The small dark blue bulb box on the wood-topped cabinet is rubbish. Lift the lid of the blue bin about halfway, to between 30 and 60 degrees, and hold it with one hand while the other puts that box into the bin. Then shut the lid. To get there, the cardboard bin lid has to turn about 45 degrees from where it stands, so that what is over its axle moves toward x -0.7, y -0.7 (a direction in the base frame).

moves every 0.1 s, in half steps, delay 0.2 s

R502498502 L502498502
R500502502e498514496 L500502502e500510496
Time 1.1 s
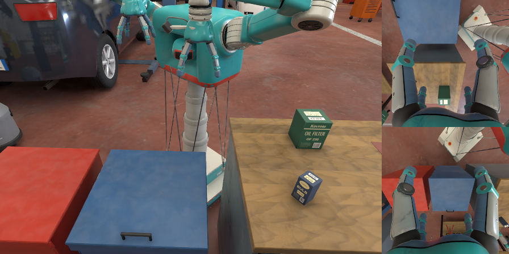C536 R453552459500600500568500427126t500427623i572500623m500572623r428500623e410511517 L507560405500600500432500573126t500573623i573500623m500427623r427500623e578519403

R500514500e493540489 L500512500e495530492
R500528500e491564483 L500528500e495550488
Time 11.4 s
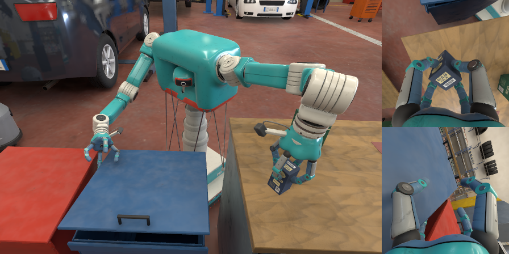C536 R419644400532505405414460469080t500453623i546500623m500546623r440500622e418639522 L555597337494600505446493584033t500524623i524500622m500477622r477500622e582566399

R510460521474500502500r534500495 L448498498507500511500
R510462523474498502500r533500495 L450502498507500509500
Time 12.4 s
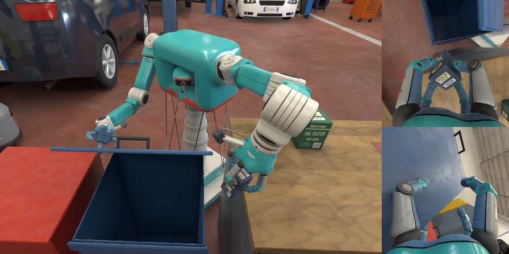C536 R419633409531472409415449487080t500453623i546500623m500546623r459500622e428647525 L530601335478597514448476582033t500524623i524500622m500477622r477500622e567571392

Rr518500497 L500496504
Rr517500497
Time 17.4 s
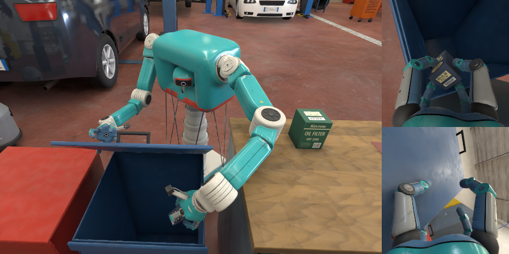C536 R420632410528469409418443495073t500457623i544500623m500544623r455500623e432649526 L496655347459587528456454577041t500528623i528500623m500474623r474500623e561599390

Rr521500497 L531440491i505500500r494500500
L541420487
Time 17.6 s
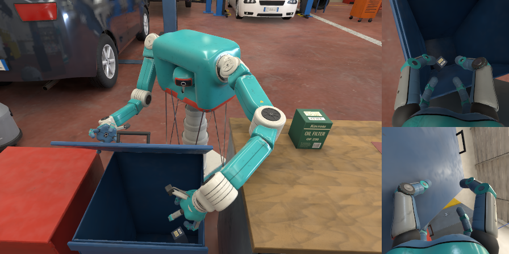C536 R420632410528469409418443494073t500457623i544500623m500544623r455500623e432649526 L497653347459587528456454577061t500538623i537500623m500464623r464500623e562598390

L549408480
L550406476498500498500
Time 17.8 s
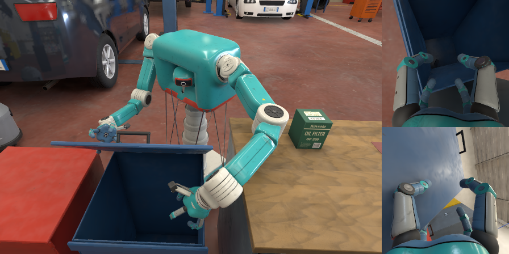C536 R420632410528469409418443495073t500457623i544500623m500544623r455500623e432649526 L500646345459587528456454577065t500539623i539500623m500461623r461500623e564594390

Rt500498500r522500497 L554408474496500494500
L560410473493500493500
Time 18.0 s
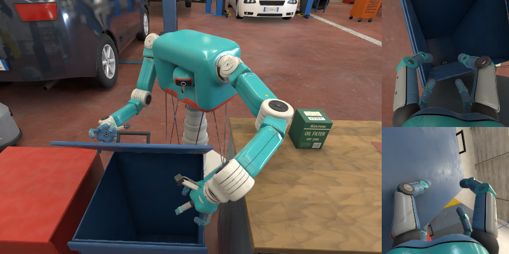C536 R420632410528469409418443495073t500457623i544500623m500544623r455500623e432649526 L504639343458587527456454577066t500540623i539500623m500461623r461500623e565591390

L568416478493500491500
Rt500494500i503500500m500503500r519500497 L573422484493500489500
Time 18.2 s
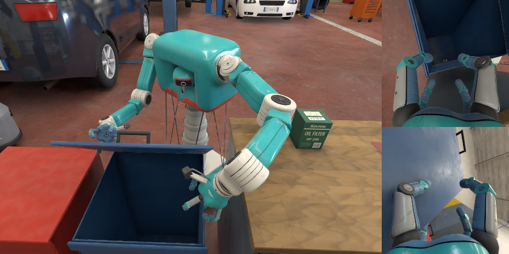C536 R420632410528469409418443495073t500457623i544500623m500544623r455500623e432649526 L509629340460588526455456578066t500540623i539500623m500461623r460500623e565587390

R508492499504502502500r519500498 L582428491493500487500
R508494497506502502500t500493500 L584436499491500487500
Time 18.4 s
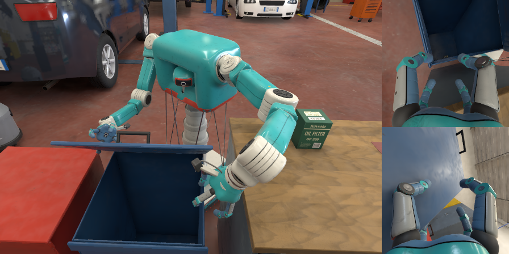C536 R420632410528469409418443495073t500457623i544500623m500544623r455500623e432649526 L516621337463590524453460579066t500540623i539500623m500461623r460500623e566582390

R507500493510500501500r518500498e480496504 L581446505491500489500
R507504487516500501500t500492501 L571456508493500489500
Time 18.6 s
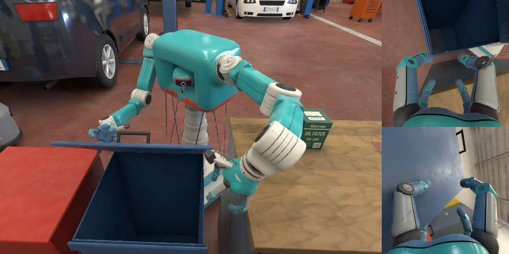C536 R420632410527470409418443494076t500456623i546500623m500546623r455500623e431649526 L527611335469593521451465580066t500540623i539500623m500461623r460500623e569576391

R507508483520498498500r517500498 L553470510495500490500
R505510482524496496500t500491501 L535480509496500494500
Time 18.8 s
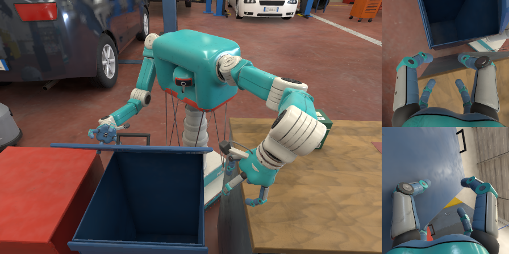C536 R420633409528472408418444492076t500456623i546500623m500546623r455500623e430649526 L533607336471594518450469581066t500540623i539500623m500461623r460500623e571574392

R502514480526494494500t500492500 L517490507
R502516480527494492500r516500499 L506494503
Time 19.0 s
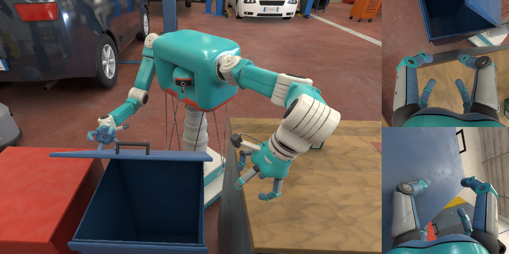C536 R420634407528478407417446488078t500455623i546500623m500546623r455500623e427647526 L539604336475595516449473581066t500540623i539500623m500461623r460500623e575572394

R500518480529494490500t500497500i498500500m500498500r513500499
R501518482529494488500t500507499i490500499m500490499
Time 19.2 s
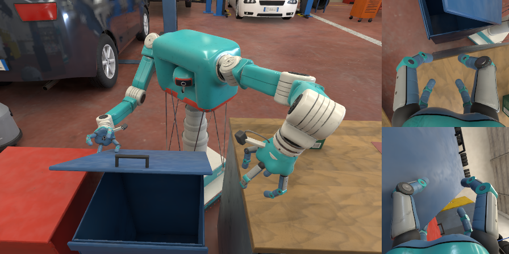C536 R419637404531487406416451479083t500450623i546500623m500546623r457500623e422643524 L541603337476596515448474582066t500540623i539500623m500461623r460500623e576571395

R499518484527494488500t500515499i482500498m500482498r517500497
R497518484527496490500t500504500i503500500m500503500r496500500
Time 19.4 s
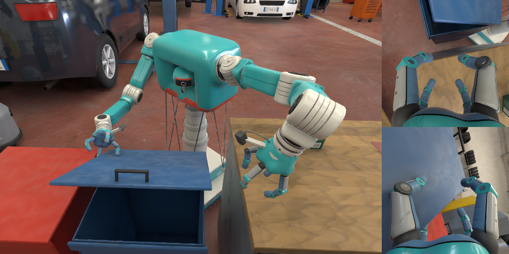C536 R419640402532496405414457472084t500448623i546500623m500546623r457500623e419640522 L541603337476596516448474582066t500540623i539500623m500461623r460500623e576571395

R495518486527498492500r495500500
R493518489528498494500
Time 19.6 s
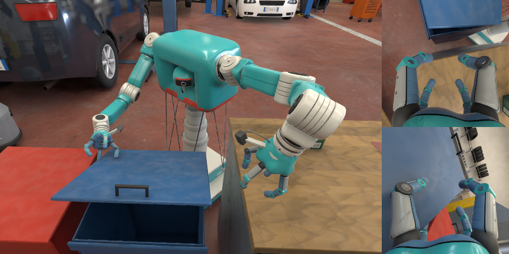C536 R419643400534503406413463467065t500457623i536500622m500536622r457500623e416637520 L541603337476596516448474582066t500540623i539500623m500461623r460500623e576571395

R491518491524500496500
R491514491522502500500i502500500m500502500r509500500
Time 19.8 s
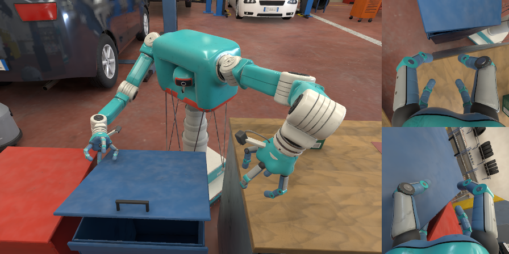C536 R418646398536511407412469463076t500454623i543500623m500543623r447500623e415634518 L541603337476596516448474582066t500540623i539500623m500461623r460500623e576571395

R493510493518502501500r513500500
R494506495516502501500r515500500
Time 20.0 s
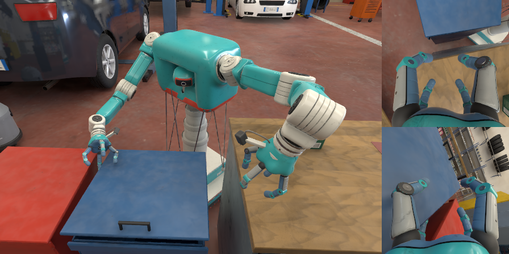C536 R418649397536517408412473460079t500453623i546500623m500546623r442500623e415632517 L541603337476596516448474582066t500540623i539500623m500461623r460500623e576571395

R496508496514500503500r515500500
R498508498510500503500r514500499
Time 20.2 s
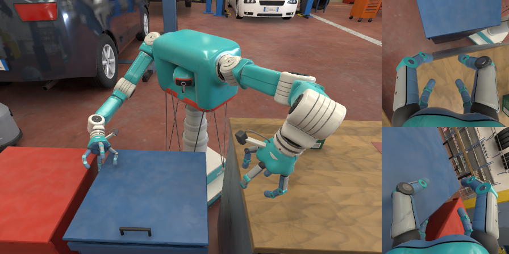C536 R417651396536523410412477459080t500453623i546500623m500546623r445500623e414630515 L541603337476596516448474582066t500540623i539500623m500461623r460500623e576571395

R500504498508500501500r512500499
R500504498506500500500
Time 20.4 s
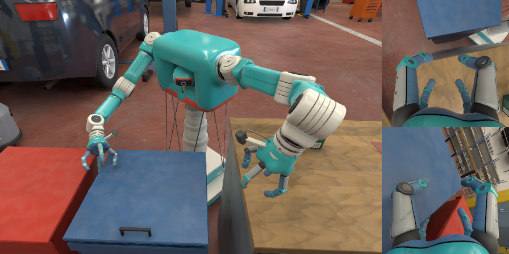C536 R417652396536528411412478458080t500453623i547500623m500547623r450500623e413628514 L541603337476596516448474582066t500540623i539500623m500461623r460500623e576571395

R502502498506500500500
R504502500506500502500r506500500
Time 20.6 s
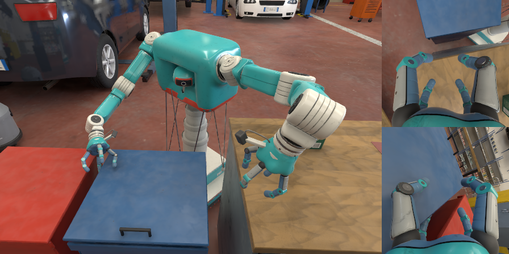C536 R417654396536531412412480457080t500453623i547500623m500547623r455500622e414626513 L541603337476596516448474582066t500540623i539500623m500461623r460500623e576571395

R504502500
R504504500504500500500r503500501
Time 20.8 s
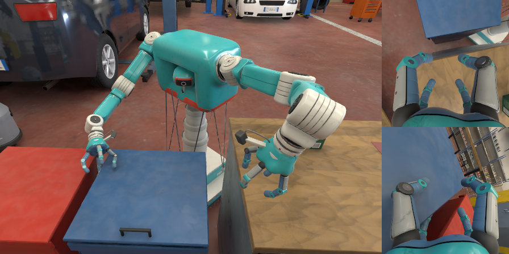C536 R417654395536533413412481457080t500453623i547500623m500547623r457500622e413625512 L541603337476596516448474582066t500540623i539500623m500461623r460500623e576571395

R504504500504500498500r501500501
R506504500504500500500r498500501
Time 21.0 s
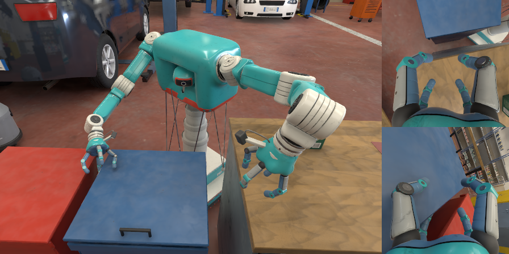C536 R416655395535534413412481457080t500453623i547500623m500547623r459500622e414625512 L541603337476596516448474582066t500540623i539500623m500461623r460500623e576571395

R506506498504498500500r496500502
R506506498504498498500r493500502
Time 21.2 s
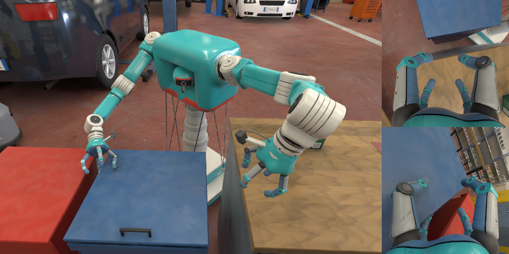C536 R416655395535535413412482457080t500453623i547500623m500547623r461500622e414624511 L541603337476596516448474582066t500540623i539500623m500461623r460500623e576571395

R506504500502500498500r493500501
Rr496500500
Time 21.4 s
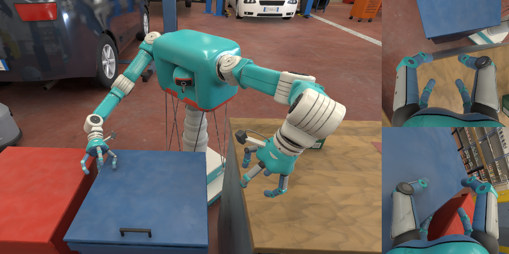C536 R416656395536537414412482456080t500453623i547500623m500547623r460500623e414624511 L541603337476596515448474582066t500540623i539500623m500461623r460500623e576571395

hold
Rr497500500
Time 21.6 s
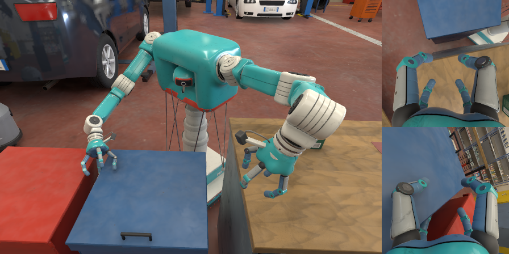C536 R416656395536537414412483456080t500453623i547500623m500547623r455500624e415623510 L541603337476596516448474582066t500540623i539500623m500461623r460500623e576571395

hold
hold
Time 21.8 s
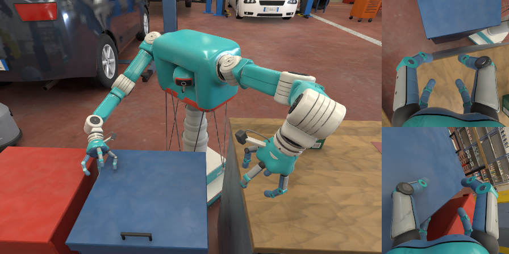C536 R417657395536537414412483456080t500453623i547500623m500547623r453500624e415623510 L541603337476596516448474582066t500540623i539500623m500461623r460500623e576571395

L502498500
R502498502
L500498500
Rr500500499 L500498502
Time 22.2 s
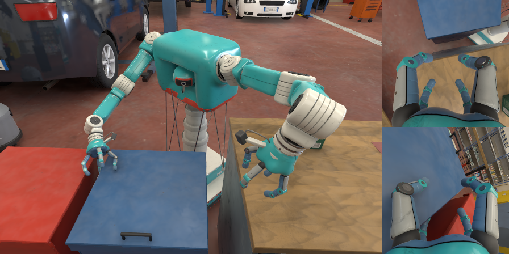C536 R417657395536537414412483456080t500453623i547500623m500547623r452500624e415624510 L542603337476596516448474582066t500540623i539500623m500461623r460500623e576571395

hold
Rr501500500
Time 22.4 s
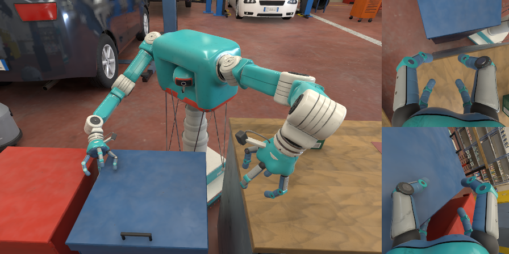C536 R417657395536537414412483456080t500453623i547500623m500547623r452500624e415624510 L541603337476596516448474582066t500540623i539500623m500461623r460500623e576571395

R500496502r501500500
R496496502
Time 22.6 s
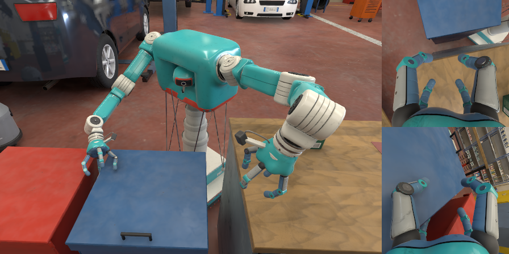C536 R417657395536537414412483456080t500453623i547500623m500547623r452500623e415624510 L541603337476596516448474582066t500540623i539500623m500461623r460500623e576571395

R490496503r502500500
R486496501r501500500
R486494503
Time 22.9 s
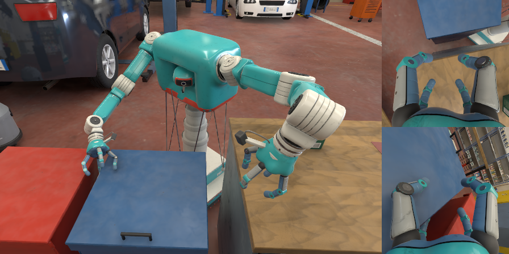C536 R416657395536537414412483456080t500453623i547500623m500547623r452500623e414623510 L541603337476596516448474582066t500540623i539500623m500461623r460500623e576571395

R488486505
R491476507
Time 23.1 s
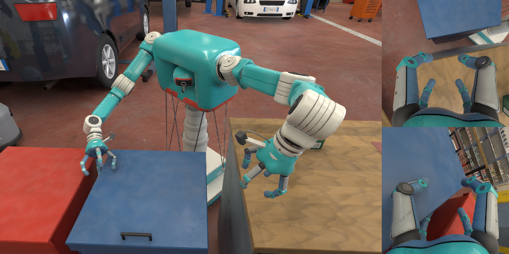C536 R415657395536537414412483456080t500453623i547500623m500547623r453500623e414623510 L541603337476596516448474582066t500540623i539500623m500461623r460500623e576571395

R495464506
R497452512
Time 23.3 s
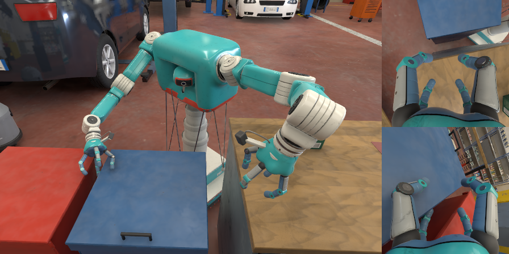C536 R413655396536537414412483456080t500453623i547500623m500547623r453500623e412623511 L541603337476596516448474582066t500540623i539500623m500461623r460500623e576571395

R499440518e452490530
R498436522
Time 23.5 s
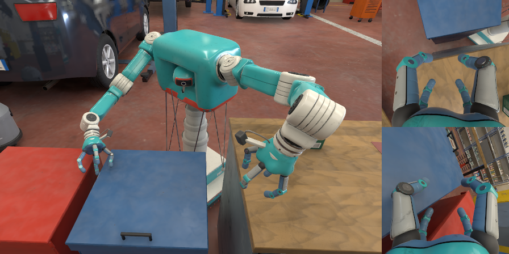C536 R413651396536537414412483456080t500453623i547500623m500547623r453500623e409623513 L541603337476596516448474582066t500540623i539500623m500461623r460500623e576571395

R500434526
R500438528
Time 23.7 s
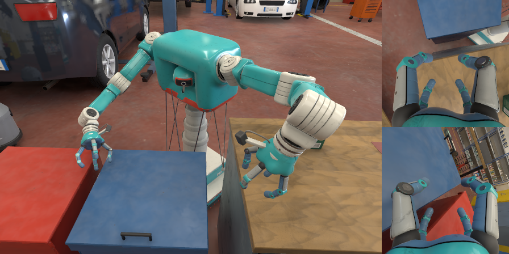C536 R413645399536537414412483456080t500453623i547500623m500547623r453500623e404621517 L541603337476596516448474582066t500540623i539500623m500461623r460500623e576571395

R500448524
R500462520
